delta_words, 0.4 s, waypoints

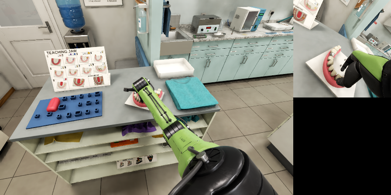R -26 586 644, 2 100 5, 12 -5 99, 14, tips 16 26 125, 15 67 126, 6 44 74, -10 40 66. Base. Head -42 42. Camera 663, 0 67 74, 100 0 0

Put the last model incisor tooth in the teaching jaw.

R up 53 tipright 1 open 1t500500500i500500500m500500500r500500499 B500500500
